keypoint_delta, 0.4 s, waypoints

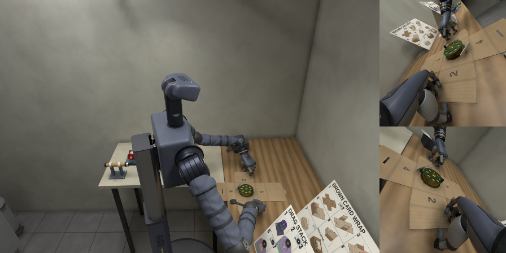R 287 1193 979, 7 99 12, 52 -14 84, 25, tips 16 20 106, 16 75 108, 6 44 74, -10 40 66, -21 39 60. L 310 1193 1305, 6 99 -12, -41 14 90, 25, tips 16 -19 106, 17 -75 108, 6 -43 75, -10 -40 66, -21 -39 59. Base. Camera 1192, -3 52 85, 100 6 0

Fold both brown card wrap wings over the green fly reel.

R501501510498500497503499504t501499501i500500500m500500500r500500500l500500500 L500501489499500500499500500t501500501i500500500m500500500r500500500l500500500 B500500500
